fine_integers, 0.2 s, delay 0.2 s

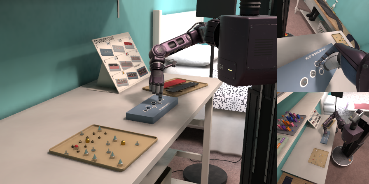R 245 -315 56, 0 1 -100, 30 95 1, 0, tips 13 32 104, 14 46 106, 5 37 59, -8 35 53, -18 34 47. Base. Camera 695 994 475, -25 -93 -27, -97 26 0
24517,-31535,5639,4715,31053,83,0,1321,3202,10408,1362,4558,10565,542,3689,5941,-809,3454,5251,-1827,3368,4741,0,0,0

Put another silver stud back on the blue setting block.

24573,-31570,4501,4695,30983,-42,0,1371,3561,10296,1414,4219,10460,540,3688,5987,-810,3458,5247,-1810,3372,4729,-13,1,-1
